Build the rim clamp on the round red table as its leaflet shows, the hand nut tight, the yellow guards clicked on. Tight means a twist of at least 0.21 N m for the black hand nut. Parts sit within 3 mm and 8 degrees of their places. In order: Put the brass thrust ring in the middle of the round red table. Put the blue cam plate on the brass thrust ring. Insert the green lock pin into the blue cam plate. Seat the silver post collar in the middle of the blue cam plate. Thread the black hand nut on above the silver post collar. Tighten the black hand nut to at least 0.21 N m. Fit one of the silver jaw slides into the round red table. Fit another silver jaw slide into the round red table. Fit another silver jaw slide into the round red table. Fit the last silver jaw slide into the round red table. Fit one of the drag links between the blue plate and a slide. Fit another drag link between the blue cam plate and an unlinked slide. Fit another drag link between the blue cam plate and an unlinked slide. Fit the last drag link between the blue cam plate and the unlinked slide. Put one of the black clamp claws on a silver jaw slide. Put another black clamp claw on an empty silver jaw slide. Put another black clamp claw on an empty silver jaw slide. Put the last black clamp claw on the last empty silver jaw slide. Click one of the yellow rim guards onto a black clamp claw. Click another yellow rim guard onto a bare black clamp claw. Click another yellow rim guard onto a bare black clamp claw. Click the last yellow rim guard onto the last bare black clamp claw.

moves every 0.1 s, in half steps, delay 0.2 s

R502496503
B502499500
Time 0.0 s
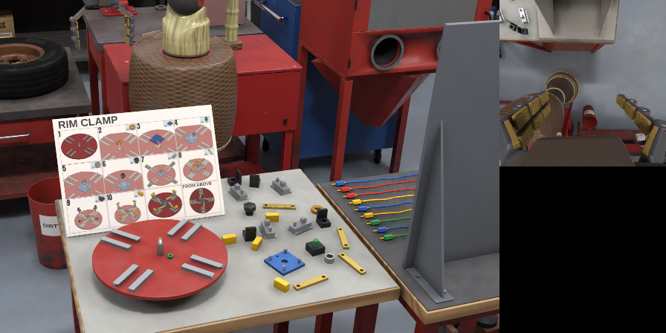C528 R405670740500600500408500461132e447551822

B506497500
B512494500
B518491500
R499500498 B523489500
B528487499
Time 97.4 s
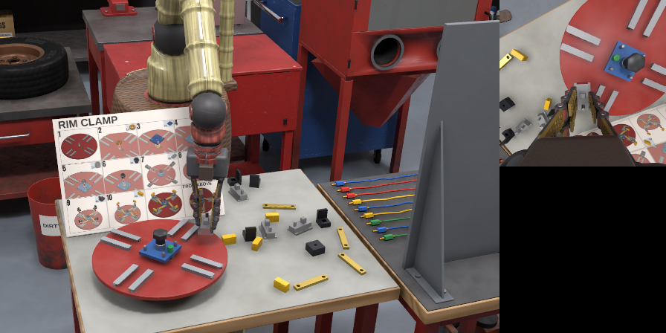C528 R482731613500600501400500505023e468592693

R433476396497520502500
R431478397496520501500
R428482399497520499500
R423488403498520501500
R417498409498518501500
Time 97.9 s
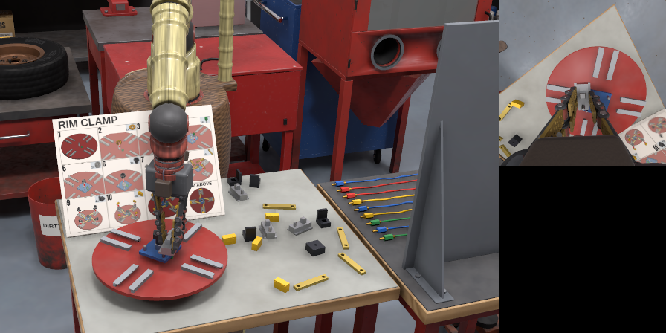C528 R463725583500600500403500525023e458604678

R416510414496516501500
R423528429496516501500
R436544444497514502500
R460548469498510501500
R485540488498506501500
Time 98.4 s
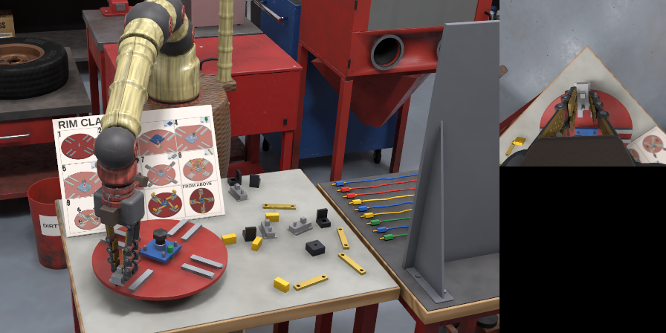C528 R441730560500600501409500540023e447627662

R498520501
hold
hold
R501496504
R501500504
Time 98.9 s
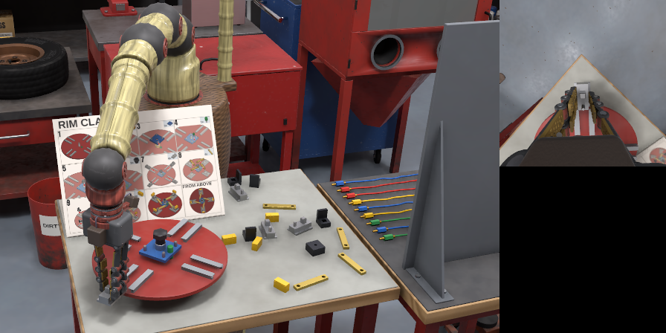C528 R437737556500600500410500544023e444639658

R503504508
R505506511
R506504513
R503500512
R505494511
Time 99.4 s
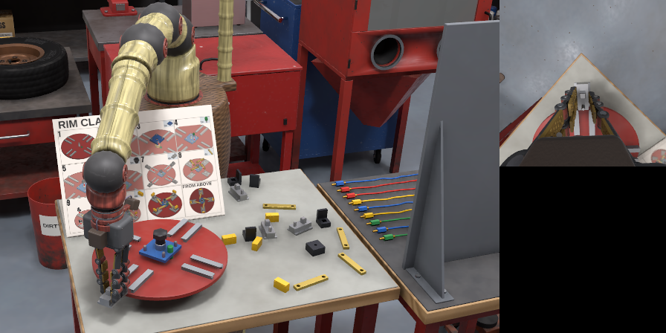C528 R437740557500600500410500544023e444639658

R504492514
R508494519
R511496524
R516494535
R520494544
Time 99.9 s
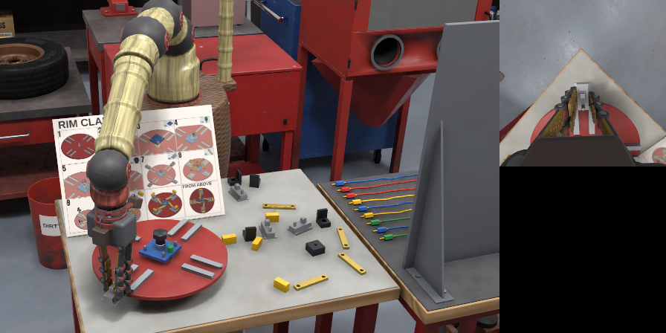C528 R439740560500600500410500544023e445635660

R522496548
R520496544
R517496537
R512496528
R508496519
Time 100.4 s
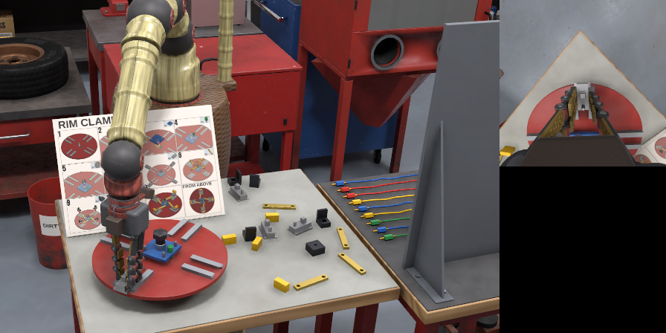C528 R444740571499600500410500544023e448624665

R505496511
hold
hold
R501496504500500500510
hold
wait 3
